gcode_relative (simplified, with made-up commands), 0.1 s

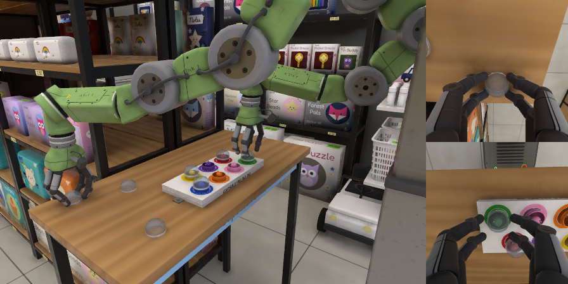R 360 -119 66, 4 0 -100, -1 100 0, 45, tips 19 -30 147, 18 31 147, -18 29 147, -18 -28 146. L 626 351 17, 6 0 -100, -1 100 0, 31, tips 18 23 147, 18 -24 147, -18 -22 147, -18 23 147. Base. Camera -101 649 403, 59 -74 -33, -79 -62 -2

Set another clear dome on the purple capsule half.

T1 G91 G1 X12.9 Y-12.8 Z6.0 A0.0 B0.2 C0.0 S29.6
T1 M100 (thumb) 0.4 -2.0 0.2
T1 M100 (index) 0.0 1.0 0.2
T1 M100 (middle) 0.0 1.2 -0.2
T1 M100 (ring) 0.0 -1.5 -0.2
T2 G91 G1 X0.1 Y0.1 Z1.0 A0.0 B0.0 C0.0 S14.3
T2 M100 (thumb) 0.0 -1.7 0.1
T2 M100 (index) 0.0 2.4 -0.4
T2 M100 (middle) 0.0 1.9 -0.4
T2 M100 (ring) 0.0 -2.3 -0.4
